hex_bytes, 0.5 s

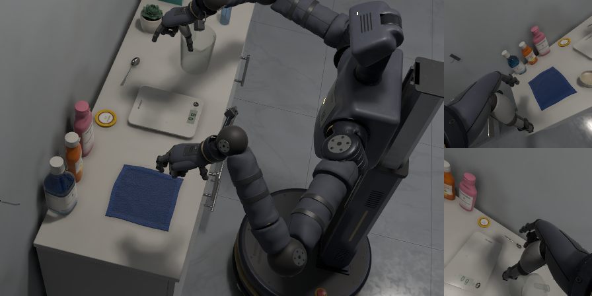R 20 1350 1392, -1 100 -2, -97 -1 22, 67, tips 15 -9 124, 16 102 125, 6 44 74, -10 40 67, -22 39 60. L 70 1354 936, 0 100 2, 98 0 -20, 96, tips 15 9 124, 24 -100 126, 6 -103 125, -10 -40 66, -22 -39 59. Camera 1632, 10 79 60, 99 -12 0

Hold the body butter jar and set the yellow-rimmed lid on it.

A42B26B0373DAA4AB69458028E881D80170C81E8088027D08007FF7D480180C7D5B0673DAD680FB8880142380076E8177FF8468087FF8567FF8007FA7F48068007F4
